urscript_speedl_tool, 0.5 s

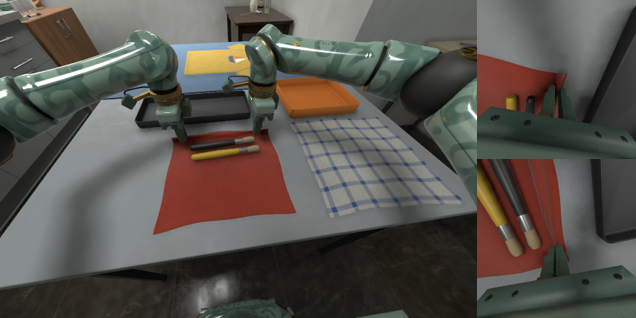R 57 328 383, -1 100 -1, -13 1 99, 2. L -167 328 352, 0 100 0, -12 0 99, 9. Base. Camera 347, 0 78 63, 100 0 0

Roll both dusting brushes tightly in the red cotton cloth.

speedl(in_tool([0.001, -0.005, -0.018, 0.00, 0.00, 0.00]), a=5) # right
rq_move(249) # right
speedl(in_tool([0.000, -0.006, -0.018, 0.00, 0.00, 0.00]), a=5) # left
rq_move(235) # left
set_base([0.000, 0.000, 0.000])
